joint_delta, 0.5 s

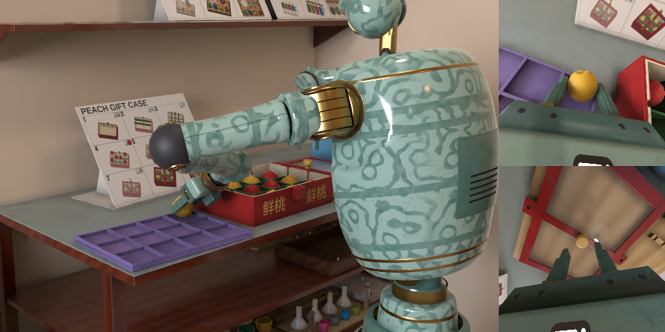R joints 112 41 -109 68 -108 96 -139, 626 -332 98, 0 0 -100, -71 -70 0, 46. L joints 86 61 -103 130 38 -88 122, 529 264 40, 76 10 -64, 13 -99 0, 52. Torso joints 224. Base. Camera -762 1310 523, 69 -69 -22, -70 -71 0

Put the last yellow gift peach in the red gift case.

R500500500499500500499500 L570537535535658478393497 B500500500
